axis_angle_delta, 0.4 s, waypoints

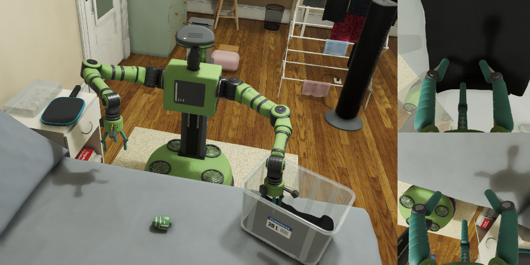R 462 -269 174, 13 5 -99, 77 -64 7, 89. L 551 467 60, 5 12 -99, 99 11 7, 66. Camera 1692 281 1222, -80 -11 -58, -18 98 6

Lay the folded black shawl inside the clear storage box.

right position: 0.0 0.0 0.0
left position: -0.1 -0.1 -2.2; rotation: 0.72 -0.69 0.06 0.8; gripper: 5.5
